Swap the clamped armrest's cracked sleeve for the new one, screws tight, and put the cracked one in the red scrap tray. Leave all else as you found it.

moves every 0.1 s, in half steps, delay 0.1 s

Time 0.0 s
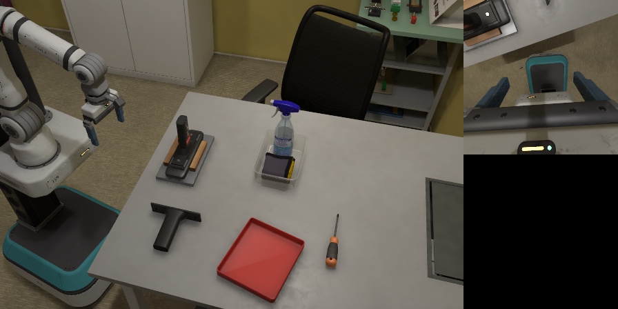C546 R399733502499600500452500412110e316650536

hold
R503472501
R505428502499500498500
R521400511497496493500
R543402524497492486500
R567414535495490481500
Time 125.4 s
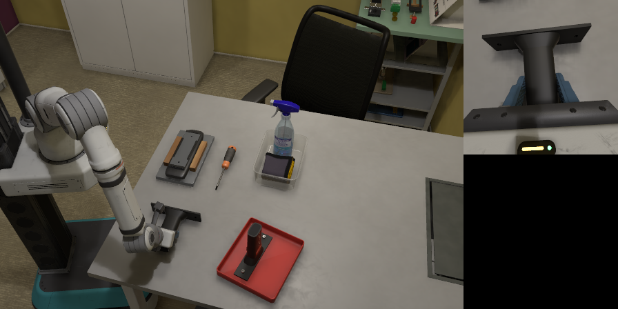C546 R443795453518576562596500472050e410664444

R499426515515548563500
R503416525517560579500
R505424535515562584500
R510434543509562586500
R512440549506562588500
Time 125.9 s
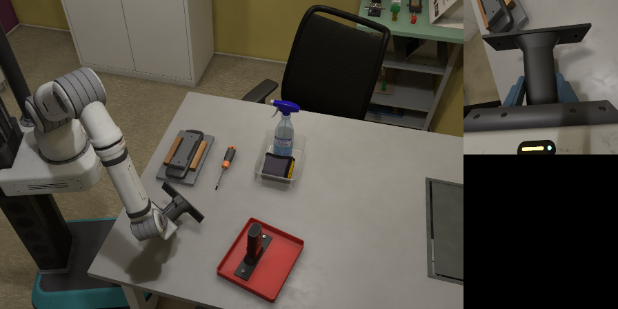C546 R444779458503575566566547442050e410654453

R512450553499562588500
R512462555497562589500
R514476554494560590500
R513486551489558590500
R511500545483556590500
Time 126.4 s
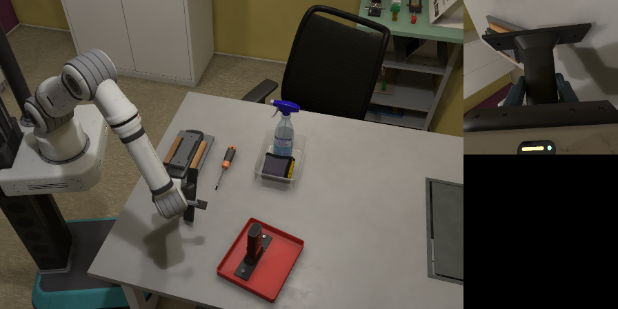C546 R447768471482570569480566428050e415651463

R509516540478554590500
R504540528474552589500
R501554519474548583500
R499550509482532554500
R500534504
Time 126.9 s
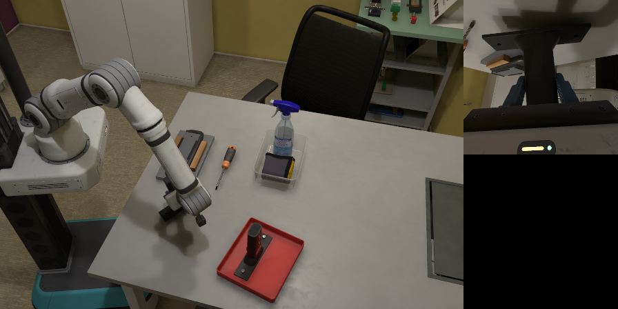C546 R449774480462561569417510445050e427661466

R500520500
R500514500498500501516
hold
hold
hold
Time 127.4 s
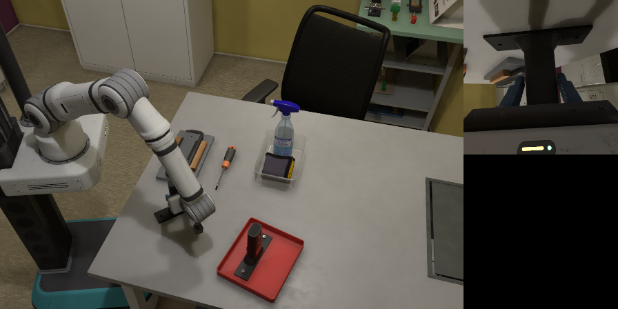C546 R449780480460560569413499450061e430666465

R500500500499500496500
R500498500483500489500
R499496498466500479500
R499492498456500474500
R501494497453500473500
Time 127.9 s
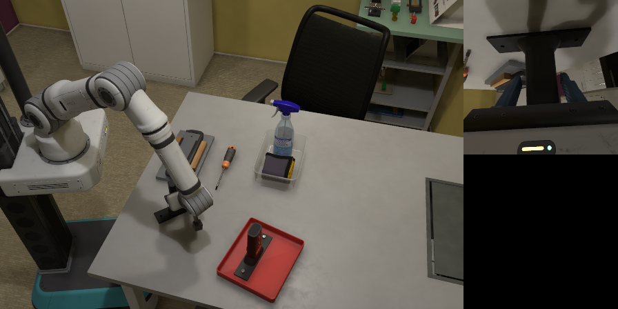C546 R449780480464570562413500450066e427660468

R505496496453500473500
R503494497455500472500
R502492495456500474500
R502492493454500475500
R504492494453500473500
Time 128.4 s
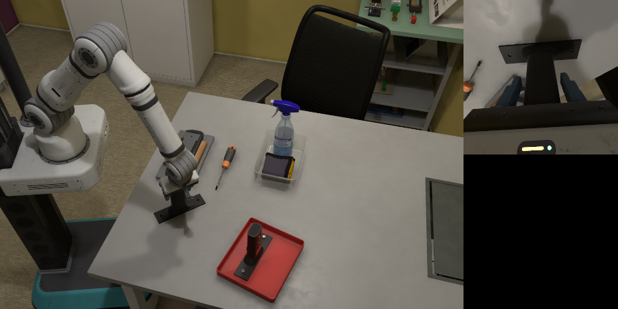C546 R449779479484594529413500450066e417642482

R503490497456500474460
R504492499472500483460
R502496499489500493460
R501500497500500500460
R500500500500500500490
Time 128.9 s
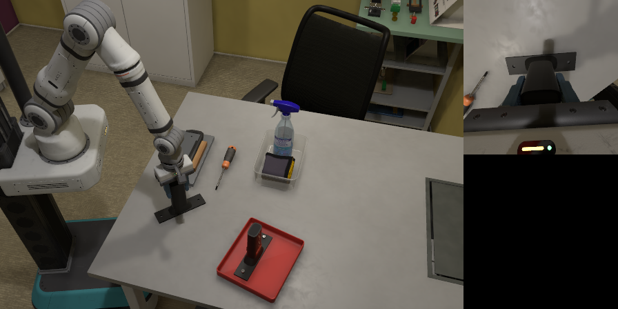C546 R450777478500600500413500450050e411635491

R500500500500500500490
R500500500500500500490
hold
hold
hold
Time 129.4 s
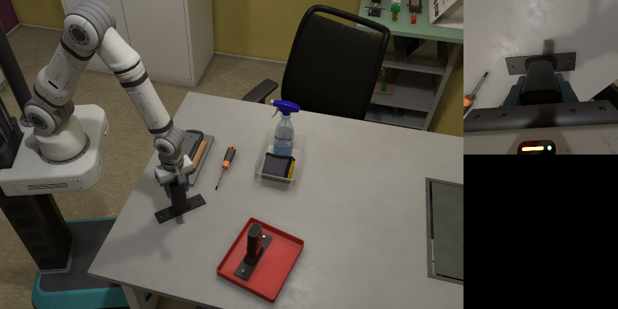C546 R450777478500600500413500450049e411635491

hold
hold
R500492500
R500480504500496500500
R500448522499482498500
R498420546499468498500
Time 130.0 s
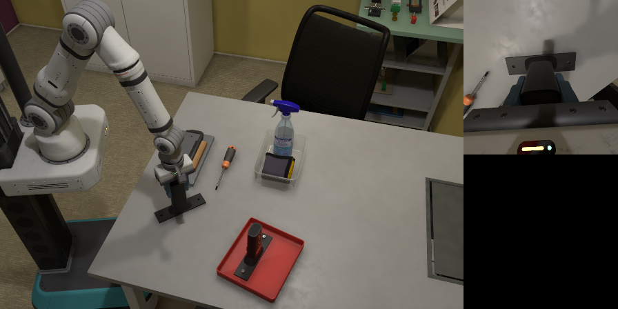C546 R450776478500600500414500450049e410634492

R499414571497464497500
R498428591497466499500
R500444603499468498500
R498454608499470498500
R496464613499470498500
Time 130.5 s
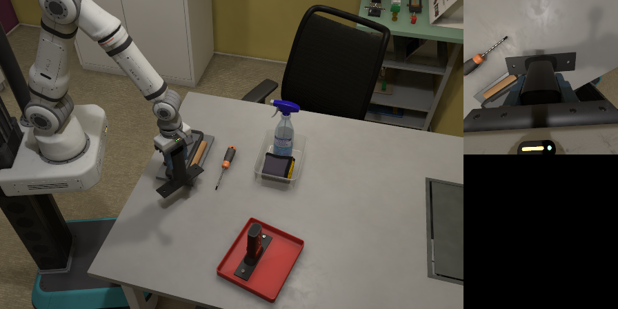C546 R450758496502600498431500427049e394624505

R497472617499470498500
R499486616497468499500
R498500614497464499500
R499530603497458499500
R500552585497456499500
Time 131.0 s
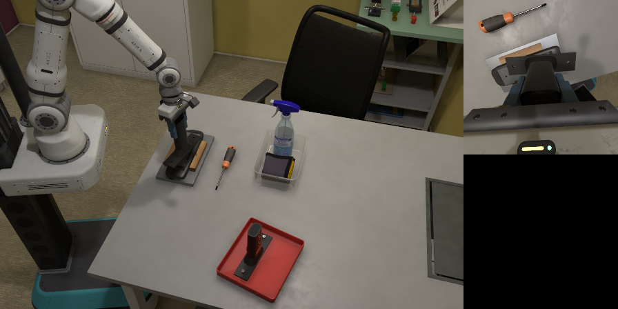C546 R450752525504600496454498411049e389622517

R500544551497470499500
hold
R498500501502498499500
hold
hold
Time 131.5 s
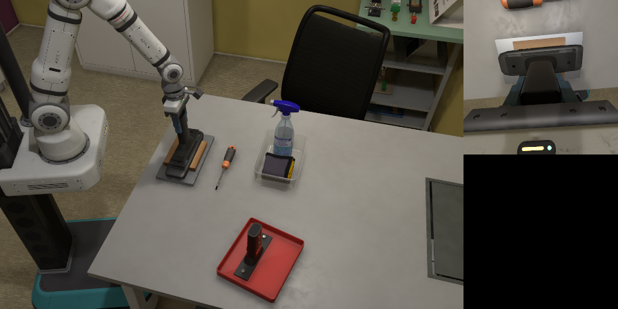C546 R450759536506600496474497404049e395625523

hold
R498510501
R498518501
R498520501
R500512500
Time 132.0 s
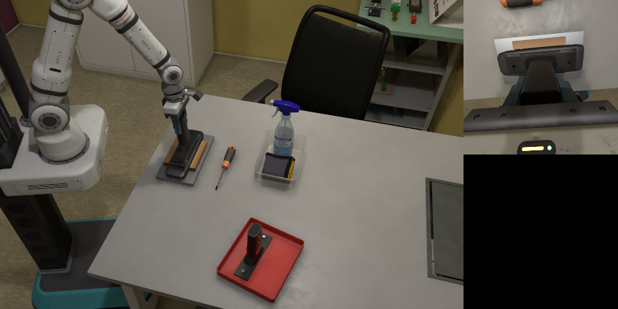C546 R450761536506600496474498404049e397625523

R496506501
R497502503
R503504501505498507500
R509506496509498512500
R509508495508500510500
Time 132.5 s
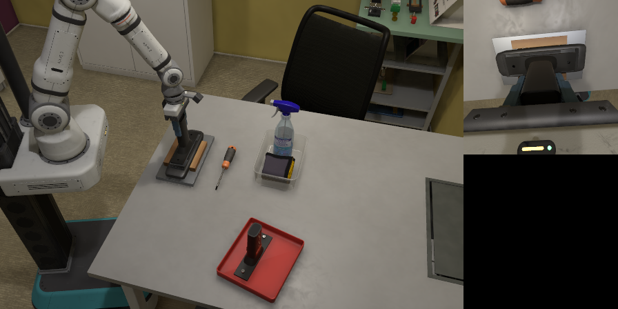C546 R449763536505600496474498403049e399626524

R505504496
hold
R501502497500500500500
hold
hold
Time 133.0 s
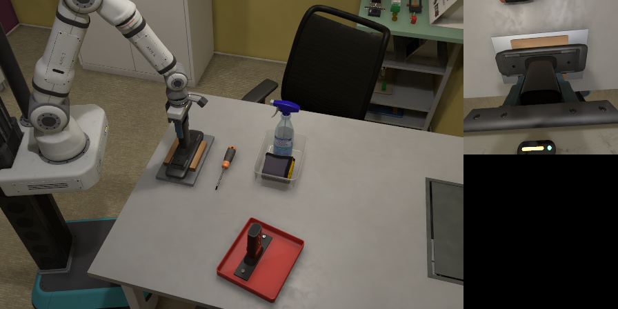C546 R451764536500600500474500403049e401627523

R500502500
R500504500500500500521
hold
hold
hold
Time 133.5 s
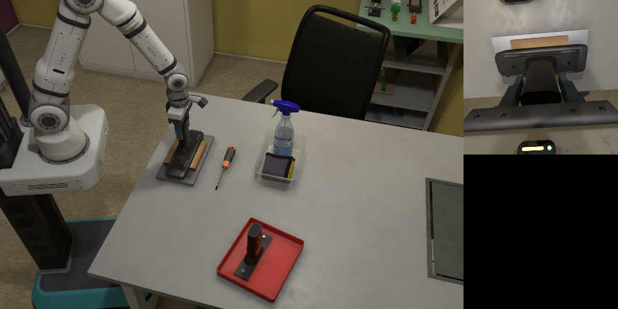C546 R451765535500600500475500403063e402628523

hold
R500498500
hold
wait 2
R500468500
R500438500
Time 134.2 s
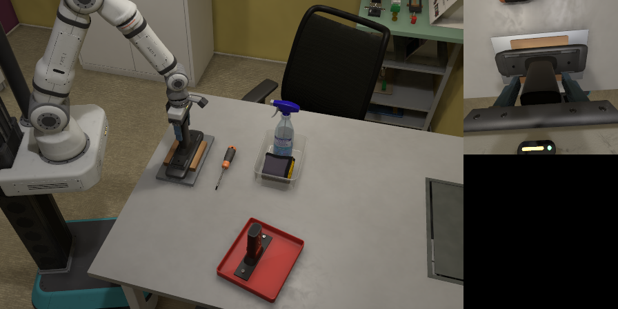C546 R451765535500600500474500403070e402628523

R498418501
R502422495498506501460
R525432471496536501460
R549448443494568502460
R568476421493576503465
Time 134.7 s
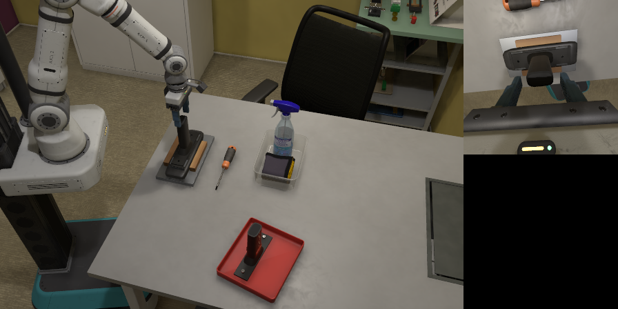C546 R452747534500600499466499406061e389622519

R575500411493564503500
R578520408494552500500
R578526406493546498500
R578532408493542498500
R579534410493538498500
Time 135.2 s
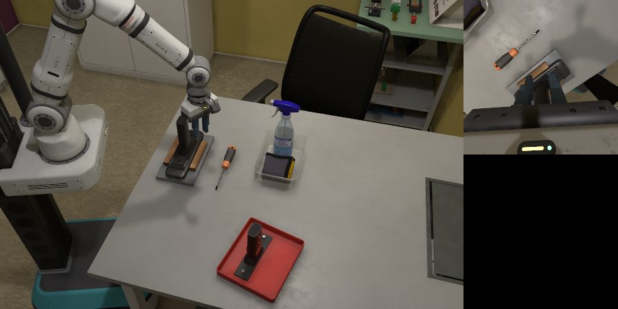C546 R470747512496600494422494438026e402627512

R577538411495536498500
R575540410495536498500
R575544410495536498500
R575546411493536498500
R574548412493536498500
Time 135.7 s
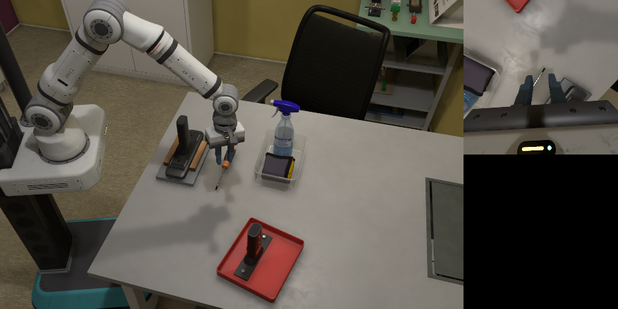C546 R489756488494599491406492468026e420640502

R572550413494538496500
R572554413494538496500
R570558414492540495500
R569562416492544495500
R564568420492548495500
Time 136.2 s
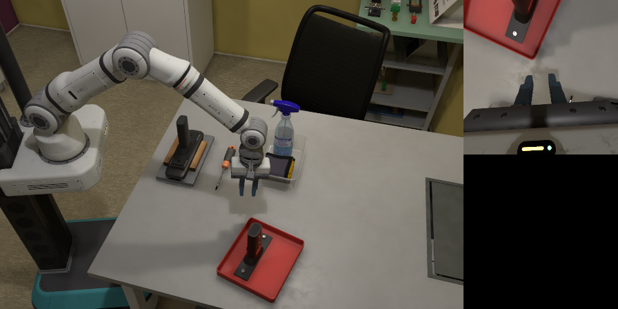C546 R507769466492599488400493502026e436659491

R554578424489560493500
R544584436486566492500
R526558460491546493500
hold
hold
